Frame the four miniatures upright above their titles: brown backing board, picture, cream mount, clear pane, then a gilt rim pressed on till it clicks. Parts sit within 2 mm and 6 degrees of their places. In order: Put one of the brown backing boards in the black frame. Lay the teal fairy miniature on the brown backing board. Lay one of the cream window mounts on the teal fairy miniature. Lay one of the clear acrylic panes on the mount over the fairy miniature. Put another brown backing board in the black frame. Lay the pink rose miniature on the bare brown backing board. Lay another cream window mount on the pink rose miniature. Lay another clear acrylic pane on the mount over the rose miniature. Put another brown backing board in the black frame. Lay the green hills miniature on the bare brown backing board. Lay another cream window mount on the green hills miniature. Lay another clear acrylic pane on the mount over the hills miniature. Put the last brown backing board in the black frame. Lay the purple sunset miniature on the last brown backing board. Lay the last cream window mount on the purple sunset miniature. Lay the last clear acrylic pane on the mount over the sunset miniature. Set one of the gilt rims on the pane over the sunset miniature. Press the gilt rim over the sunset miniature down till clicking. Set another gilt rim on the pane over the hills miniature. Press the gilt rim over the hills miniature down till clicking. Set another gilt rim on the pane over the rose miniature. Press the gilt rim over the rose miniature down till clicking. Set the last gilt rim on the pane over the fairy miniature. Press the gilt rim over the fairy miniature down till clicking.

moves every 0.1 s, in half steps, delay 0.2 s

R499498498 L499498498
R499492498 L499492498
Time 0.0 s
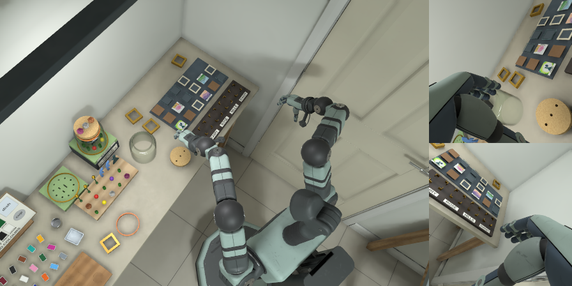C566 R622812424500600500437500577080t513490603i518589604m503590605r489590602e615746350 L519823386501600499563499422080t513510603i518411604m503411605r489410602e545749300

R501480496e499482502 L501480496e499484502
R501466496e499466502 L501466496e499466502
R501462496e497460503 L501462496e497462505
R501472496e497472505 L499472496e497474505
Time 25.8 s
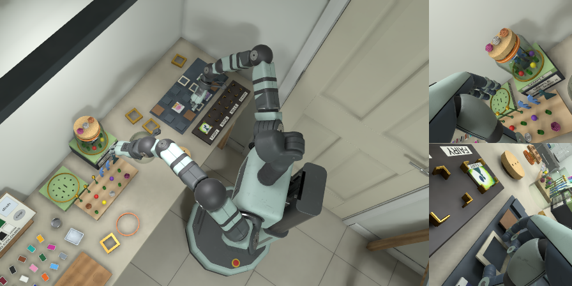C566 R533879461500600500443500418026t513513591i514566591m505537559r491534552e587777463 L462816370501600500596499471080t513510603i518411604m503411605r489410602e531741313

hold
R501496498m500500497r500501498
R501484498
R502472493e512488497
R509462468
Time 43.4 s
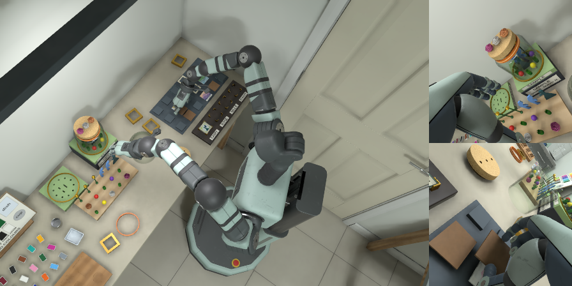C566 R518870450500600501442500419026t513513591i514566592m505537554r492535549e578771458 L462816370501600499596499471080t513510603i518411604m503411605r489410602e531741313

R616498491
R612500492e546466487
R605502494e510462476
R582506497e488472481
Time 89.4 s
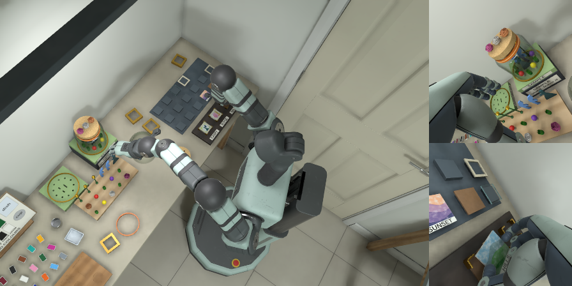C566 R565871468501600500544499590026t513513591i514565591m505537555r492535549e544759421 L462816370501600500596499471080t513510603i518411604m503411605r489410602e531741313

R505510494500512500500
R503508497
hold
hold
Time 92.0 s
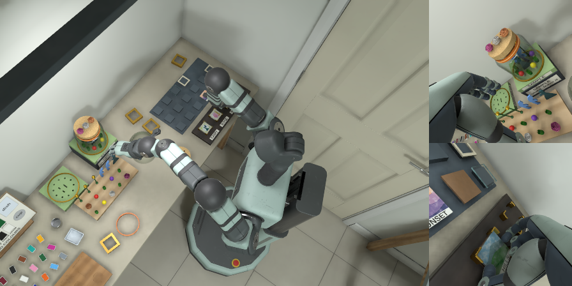C566 R567877467500600500558500582027t513512591i513566592m505538554r492536548e541765424 L462816370501600500596499471080t513510603i518411604m503411605r489410602e531741313

Rt499494504i499507503m500499506r500499504
Rt499496503i499505503m500499506r500499505
Rm500500505r500499504
Rr500499503
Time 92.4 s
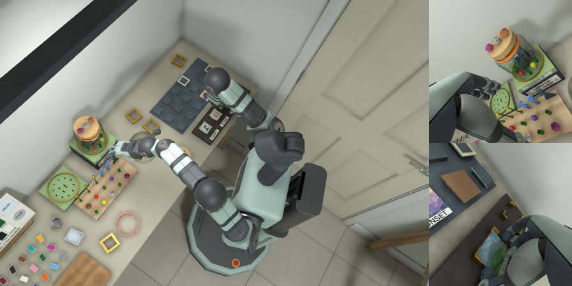C566 R567877467500600500558500582034t513507593i513571594m505536558r492535551e541765424 L462816370501600500596499471080t513510603i518411604m503411605r489410602e531741313

R499496498r500499502
R500484500m500500501
R494472502r500500501
R469468515
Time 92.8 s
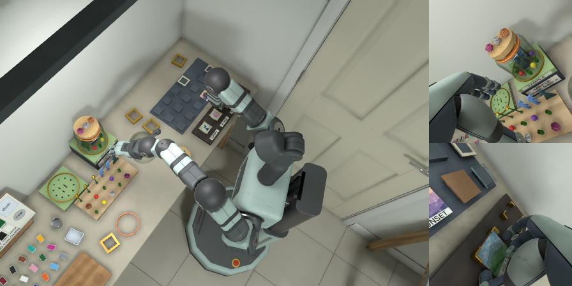C566 R567876467500600500558500582035t512506594i512572595m505536562r492533555e542763423 L462816370501600500596499471080t513510603i518411604m503411605r489410602e531741313

R439472533
R415484544
R402494550
R399500553
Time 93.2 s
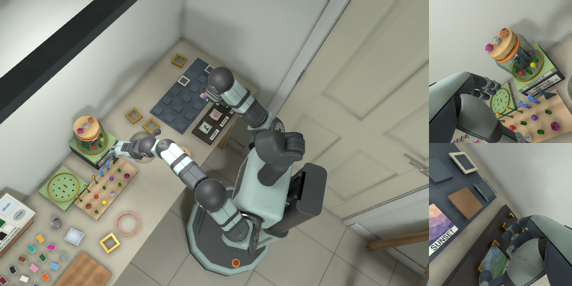C566 R558871472499600500558500582035t512506594i512572595m505536562r492534555e543760421 L462816370501600500596499471080t513510603i518411604m503411605r489410602e531741313

R399500554
R401500552
R403498551500498500500
R408500548
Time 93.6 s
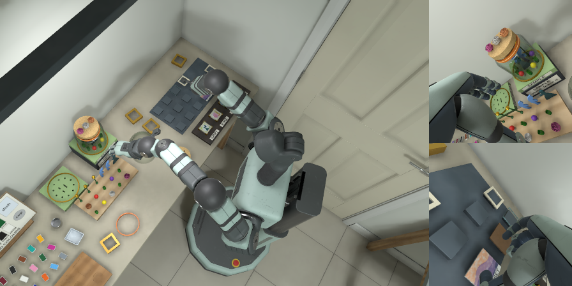C566 R536871484500600500558500582035t512506594i512572595m505536562r492534555e538768422 L462816370501600499596499471080t513510603i518411604m503411605r489410602e531741313

R417502543
R444510529
R473516514
R491510505
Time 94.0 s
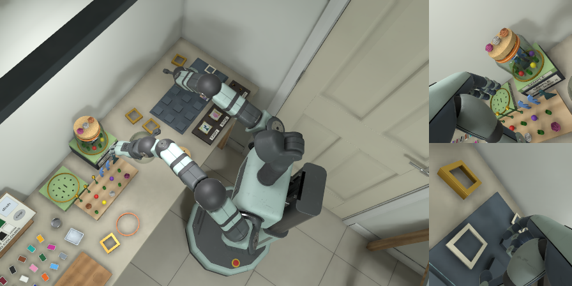C566 R517871493501600500557500582035t512506594i512572595m505536562r492534555e534779425 L462816370501600500596499471080t513510603i518411604m503411605r489410602e531741313

hold
R501498498501500502500
hold
R501500498
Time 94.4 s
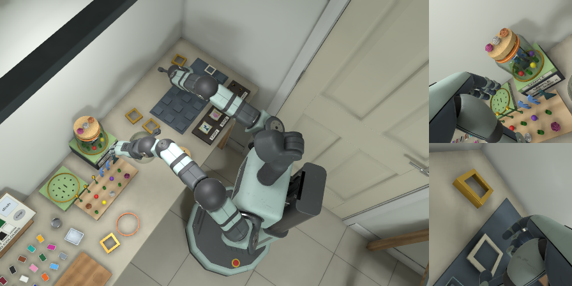C566 R515873495500600500557500582035t512506594i512572595m505536562r492534555e534782426 L462816370501600500596499471080t513510603i518411604m503411605r489410602e531741313

R500506500
R500516500
R502520499
R501520498
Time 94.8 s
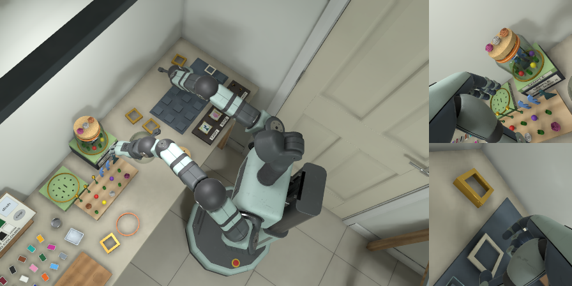C566 R515875495500600500557500582035t512506594i512572595m505536562r492534555e533783427 L462816370501600500596499471080t513510603i518411604m503411605r489410602e531741313

R501510498
R501502498
hold
hold
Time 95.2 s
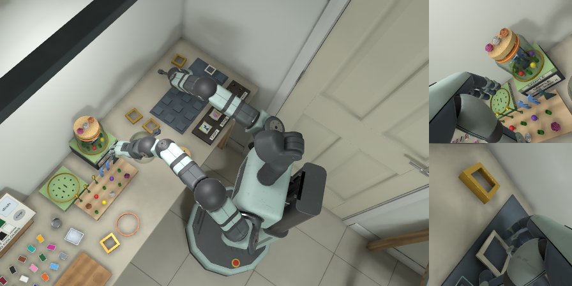C566 R515878495500600500557500582035t512506594i512572595m505536562r492534555e533785427 L462816370501600499596499471080t513510603i518411604m503411605r489410602e531741313

Rt500501498i500499498
Rt501504496i501495496
hold
Rt500505498i500496498
Rt500504500i500496500
Rt500505500i500495500
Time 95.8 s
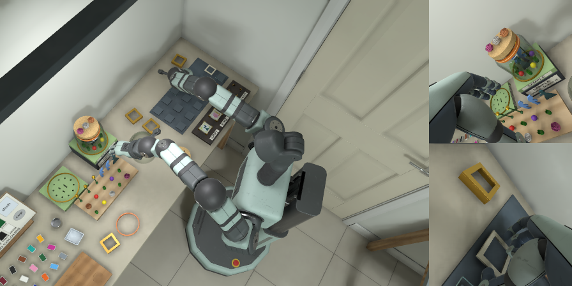C566 R515878495500600500557500582029t513510591i513568591m505536562r492534555e533785427 L462816370501600500596499471080t513510603i518411604m503411605r489410602e531741313

Rt500503500i500499500
Ri500498499r500500499
Rt500504499i500496499m500500497r500500497
hold
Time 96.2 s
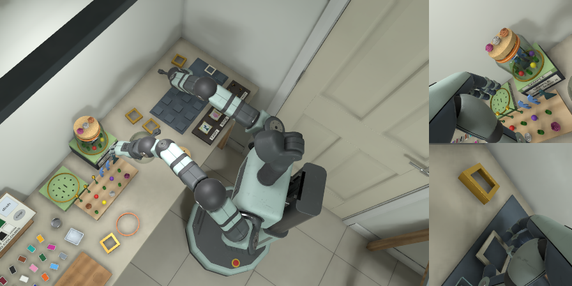C566 R515878495500600500557500582025t513513591i513566591m505536562r492534555e533785427 L462816370501600500596499471080t513510603i518411604m503411605r489410602e531741313

hold
R501488498m500500497r500500498
R505476496r500500498
R521462488m500500497r500500498
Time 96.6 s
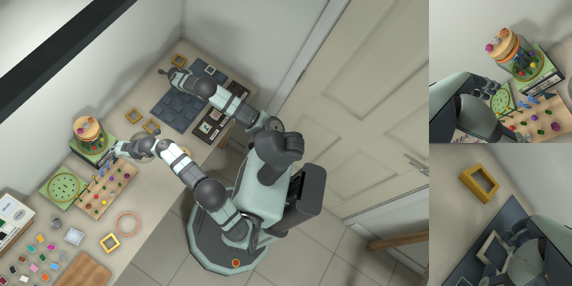C566 R515878495500600500557500582025t513513591i513566591m505536559r492534552e533785427 L462816370501600500596499471080t513510603i518411604m503411605r489410602e531741313

R541456476
R566468462i501495499m500500498r500501498
R582486453
R589496449e518454482
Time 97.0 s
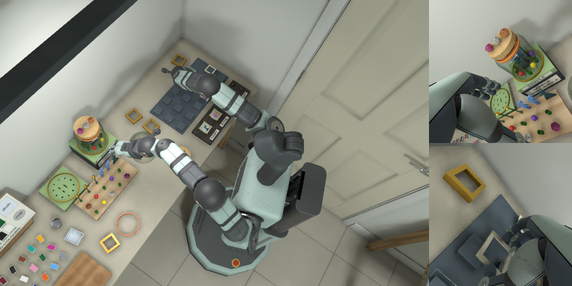C566 R523871491500600500557500582025t513513591i513566591m505536556r492534550e536774425 L462816370501600500596499471080t513510603i518411604m503411605r489410602e531741313

R589498449
R591498448500500500500m500501499r500501499
R591498448
R591498448
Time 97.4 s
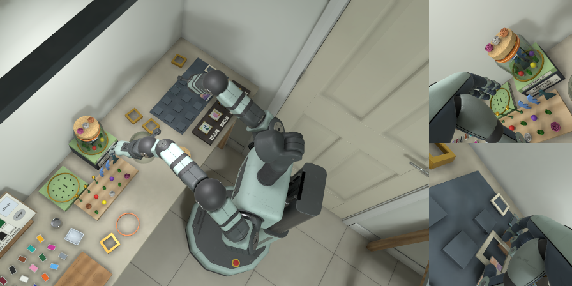C566 R541871480499600500557500582026t513513591i514566591m505537555r492535549e541764422 L462816370501600500596499471080t513510603i518411604m503411605r489410602e531741313

R589498449
R584500453
R573502458
R546508472
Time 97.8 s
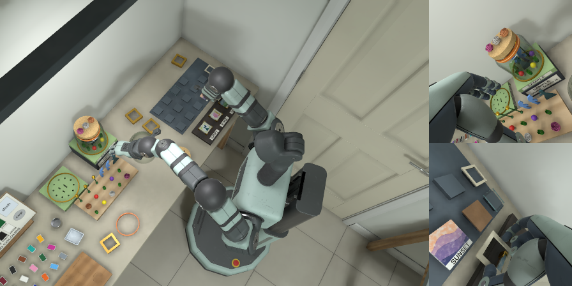C566 R560871470499600500557500582026t513513591i514566591m505537554r492536548e544759421 L462816370501600500596499471080t513510603i518411604m503411605r489410602e531741313

R523514487
R509512495
R503504497
hold
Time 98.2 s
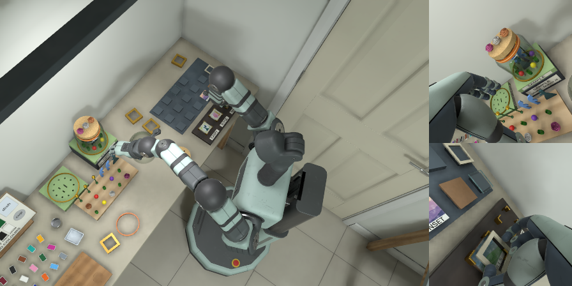C566 R567873467499600500557501582026t513513591i514566591m505537554r492536548e544761423 L462816370501600500596499471080t513510603i518411604m503411605r489410602e531742313

hold
R501500498
R501504498501500498500
R499508498
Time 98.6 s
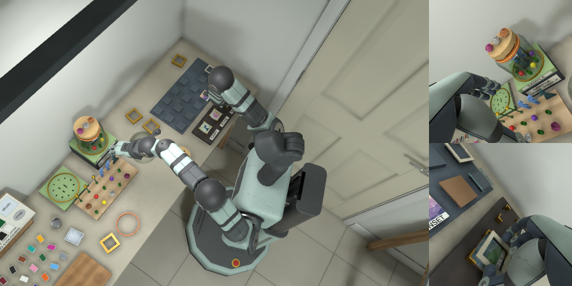C566 R567873466499600500557500582026t513513591i514566591m505537554r492536548e544761423 L462816370501600500596499471080t513510603i518411604m503411605r489410602e531741313

R499508498
R502508499
R502506499
R501504498
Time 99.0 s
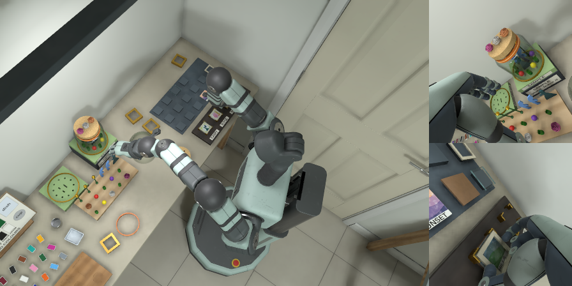C566 R566875466501600500557499582026t513513591i514566591m505537554r492536548e542763423 L462816370501600500596499471080t513510603i518411604m503411605r489410602e531741313

hold
hold
hold
hold
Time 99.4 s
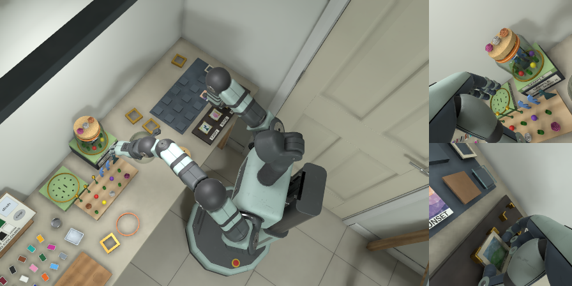C566 R566876466500600500557499582026t513513591i514566591m505537554r492536548e542764424 L462816370501600500596499471080t513510603i518411604m503411605r489410602e531741313

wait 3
Rt501502500i500498500
Rt500501500i500499500
Rt500499500i500501500
Rt499499500
Rt500498500i500502500
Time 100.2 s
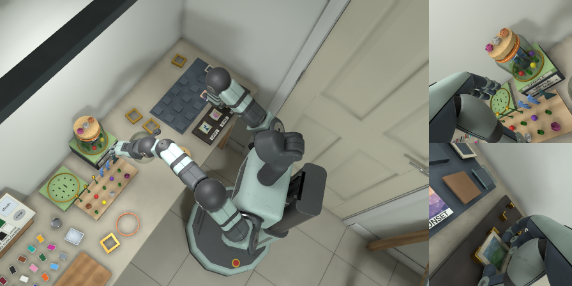C566 R566876466500600500557499582026t513513591i513566592m505537554r492536548e542764424 L462816370501600500596499471080t513510603i518411604m503411605r489410602e531741313

Rt499496502i499505502m500499504r500499503
Rt499494503i499506503m500499506r500499505
Rt500495503m500499506
Rm500500504r500499504
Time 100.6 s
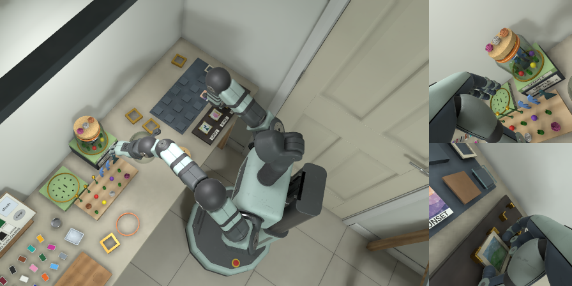C566 R566876466500600500557499582031t513510592i513570593m505537556r492535550e542764424 L462816370501600500596499471080t513510603i518411604m503411605r489410602e531741313

Rr500499503
R501492498m500500502
R501482498m500500501
R486474502
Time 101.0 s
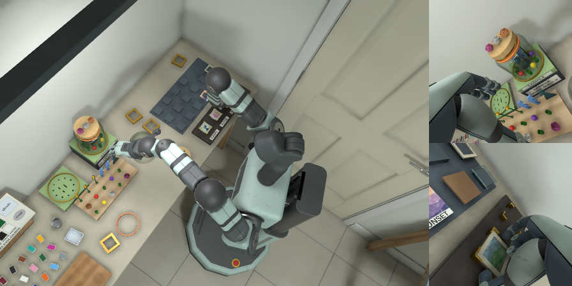C566 R566876466500600500557499582036t513506594i512573595m505536561r492534555e542763423 L462816370501600500596499471080t513510603i518411604m503411605r489410602e531741313

R457472509
R429478513
R409488516
R401496518
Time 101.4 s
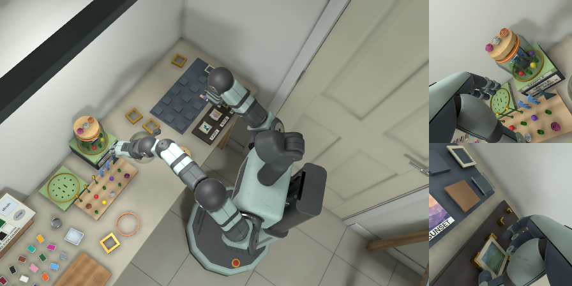C566 R560871468500600500557500582036t513506594i512573595m505536562r492533555e543759419 L462816370501600500596499471080t513510603i518411604m503411605r489410602e531741313

R400500521
R399500519
R399500519
R399498519
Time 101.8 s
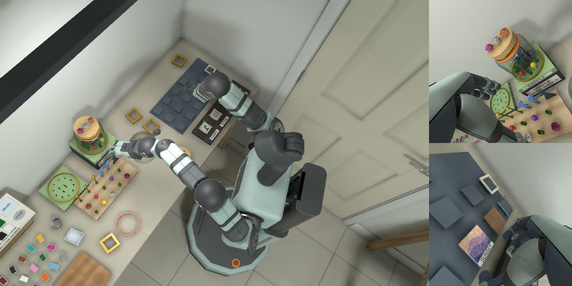C566 R539870472501600500557499582036t513506594i512573595m505536562r492533555e538764416 L461816370501600500596499471080t513510603i518411604m503411605r489410602e531741313

R400498521
R402500520
R409502518501498502500
R429506513
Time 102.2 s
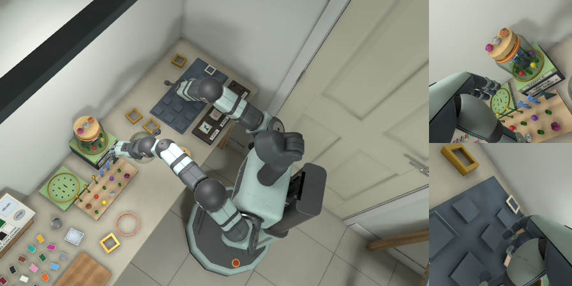C566 R518870477501600500557499582036t513506594i512573595m505536562r492533555e533773416 L462816370501600500596499471080t513510603i518411604m503411605r489410602e531741313

R460512507
R486514502
R498506501
hold
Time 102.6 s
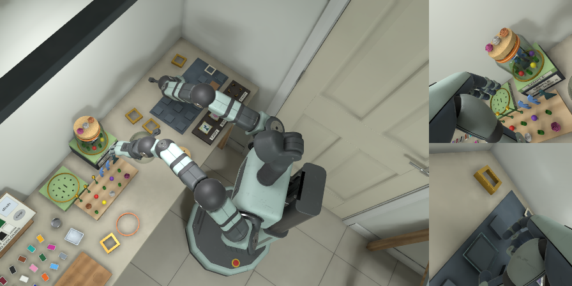C566 R505873480501600500556499583036t513506594i512573595m505536562r492533555e530781417 L461816370501600500596499471080t513510603i518411604m503411605r489410602e531741313

hold
hold
R502508501
R505518503500502500500
R505522503
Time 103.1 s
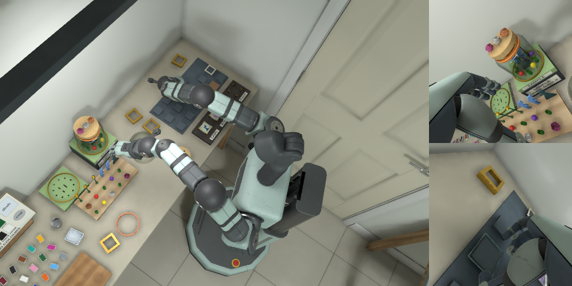C566 R504873480500600500556500583036t513506594i512573595m505536562r492533555e530782417 L462816370501600500596499471080t513510603i518411604m503411605r489410602e531741313

R504520501
R502512499
hold
hold
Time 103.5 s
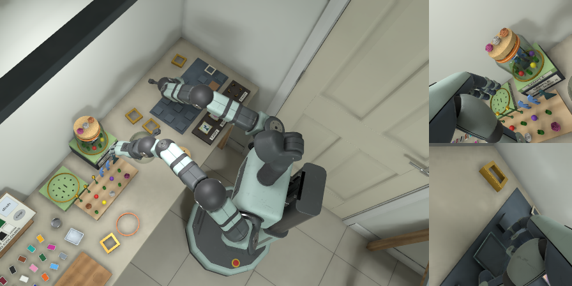C566 R505878481500600500557500582036t513506594i512573595m505536562r492533555e529785418 L462816370501600500596499471080t513510603i518411604m503411605r489410602e531741313

hold
Rt500503497i501496497
Rt500505497i501495497
Rt500504497i500495498
Rt500505498i500496499
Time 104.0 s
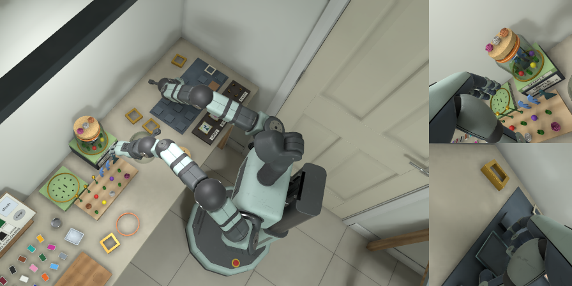C566 R505878481500600500557500582032t513508592i513569592m505536562r492533555e529785418 L462816370501600500596499471080t513510603i518411604m503411605r489410602e531741313

Ri500495500
Rt501505500i501495500
Rt500501500i500499500
Rt500503500i500497499m500500499r500500499
Rt500504499i501496498m500500497r500500497
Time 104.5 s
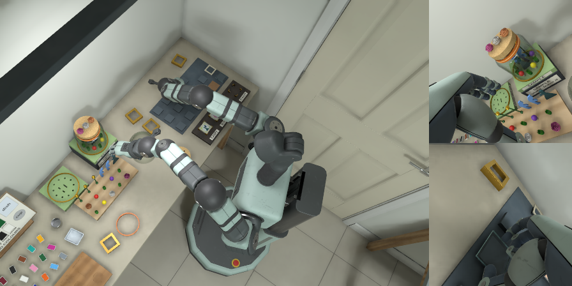C566 R505878481500600500557500582026t513512591i513565592m505536562r492533555e529785418 L462816370501600500596499471080t513510603i518411604m503411605r489410602e531741313

Rt500505499
Ri501495499m500500497
Rm500500497r500500498
Rr500500498
hold
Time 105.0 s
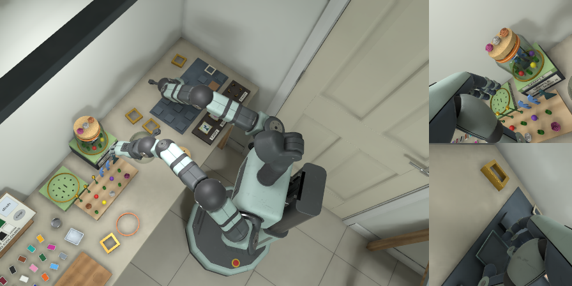C566 R505878481500600500557500582025t513513591i514566591m505536559r492534552e529785418 L462816370501600500596499471080t513510603i518411604m503411605r489410602e531741313

Rm500500498r500501498
R501492498
R501480498
R510466497498494501500m500501499r500501499
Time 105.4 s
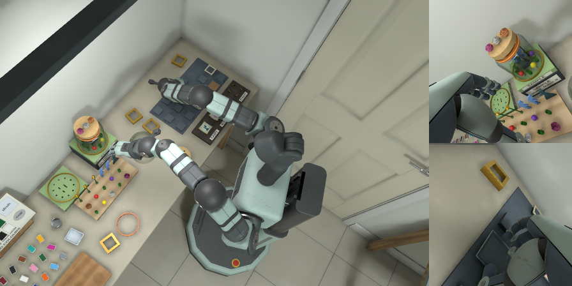C566 R505878481500600500557500582025t513513591i514566592m505536556r492534549e529785418 L462816370501600500596499471080t513510603i518411604m503411605r489410602e531741313

R527460492498482501500
R542466488501472502500
R552480485501466502500e515448481
R554492486500462500500
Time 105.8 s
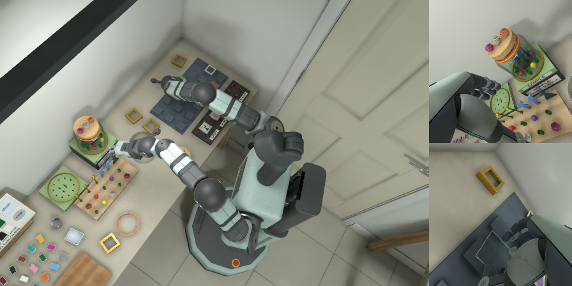C566 R509871480500600500547500588026t513513591i514566592m505537555r492535549e532775416 L462816370501600500596499471080t513510603i518411604m503411605r489410602e531741313

R554496486500460500500
R554498486500460500500
R556498486500462500500
R556498486500462500500
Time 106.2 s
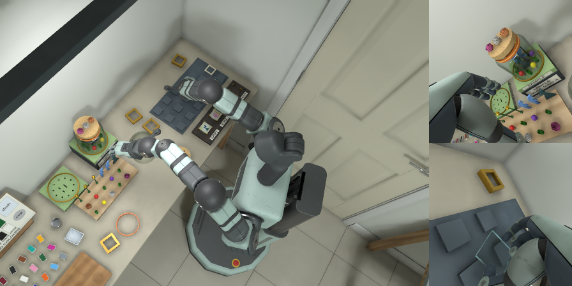C566 R521870477500600500520500598026t513513591i514566592m505537555r492535549e536766414 L462816370501600500596499471080t513510603i518411604m503411605r489410602e531741313

R556498486500462500500
R556498486500462500500
R554498486500460500500
R554498486500460500500
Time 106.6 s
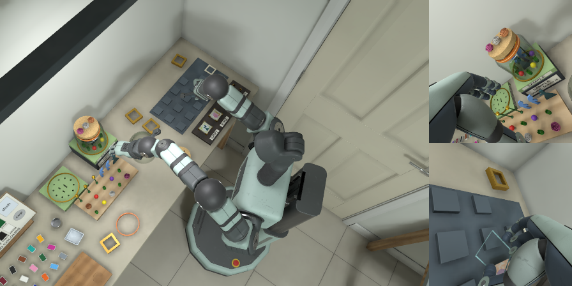C566 R533870474500600500492500600026t513513591i514566592m505537555r492535549e540761416 L462816370501600500596499471080t513510603i518411604m503411605r489410602e531741313

R554498486500460500500
R554498486500462500500
R556498486500462500500
R556498486498460501500
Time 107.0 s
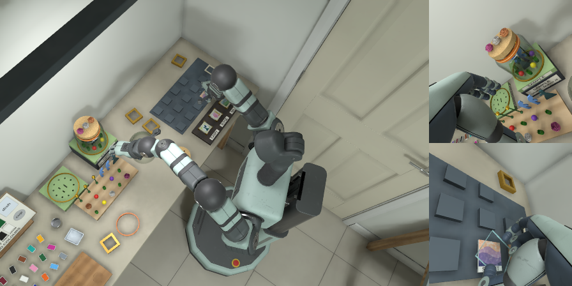C566 R544870472500600500464500593026t513513591i514566592m505537555r492535549e549757426 L462816370501600500596499471080t513510603i518411604m503411605r489410602e531741313

R556498486498460501500
R556498486500460500500
R556498486500458500500
R552500485500460500500
